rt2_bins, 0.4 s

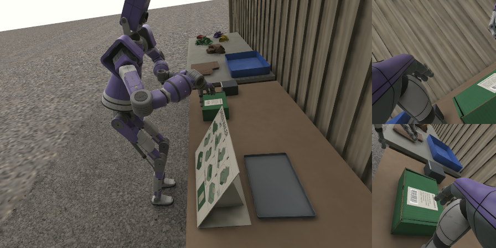R 443 -163 957, 6 13 -99, 42 90 14, 96, tips 15 -12 123, 21 106 124, 4 106 125, -13 106 122. L 357 128 947, 72 -11 -69, -68 10 -72, 96, tips 15 12 123, 21 -105 124, 4 -106 125, -12 -107 122. Base. Camera 453 -1324 1532, -11 84 -53, 99 4 -13

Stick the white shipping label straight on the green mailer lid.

1 128 128 128 128 128 128 0 128 128 128 128 128 128 128 128 128 128 128 128 128 128 128 128 128 128 0 128 128 128 128 128 128 128 128 128 128 128 128 128 128 128
